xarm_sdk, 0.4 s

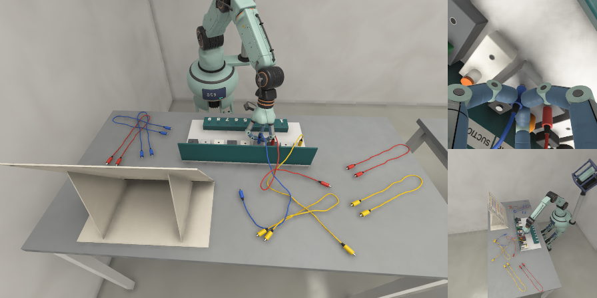R 582 155 61, 23 -9 -97, -10 99 -11, 8, tips 0 -15 132, 7 3 129, -12 8 132. Base. Camera 1178 -41 688, -67 5 -74, 10 99 -2
arm.set_servo_cartesian([582.4, 155.5, 61.0, -173.3, 12.6, -172.7])
arm.set_gripper_position(51)
arm.move_thumb(0.0, -15.0, 131.7)
arm.move_index(6.7, 3.5, 129.3)
arm.move_middle(-12.0, 7.6, 132.5)
base.move(0.0, 0.0, 0.0)

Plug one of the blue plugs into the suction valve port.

arm.set_servo_cartesian([582.4, 155.6, 57.6, -173.3, 12.4, -172.7])
arm.set_gripper_position(0)
arm.move_thumb(0.0, -8.8, 128.3)
arm.move_index(3.6, 2.4, 128.0)
arm.move_middle(-3.7, 2.0, 126.7)
base.move(-0.1, -0.1, 0.0)
